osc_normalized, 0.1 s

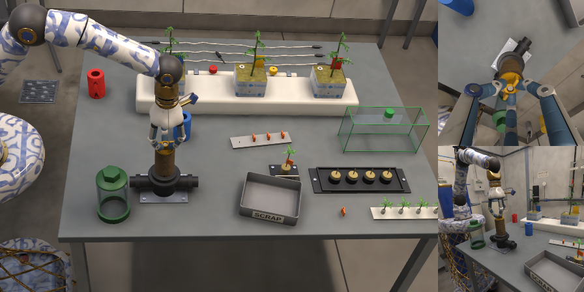R 567 -82 198, 0 0 -100, -1 -100 0, 16, tips 0 -16 146, 12 8 146, -14 9 146. Base. Camera 401 -1164 1326, 20 67 -72, 98 -19 9

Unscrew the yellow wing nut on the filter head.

[0.001, 0.001, 0.002, 0.000, 0.000, 0.187, 0.99, 0.000, 0.000, 0.000, 0.000, 0.000, 0.000, 0.007, -0.004, -0.007, 0.000, 0.000, 0.000]
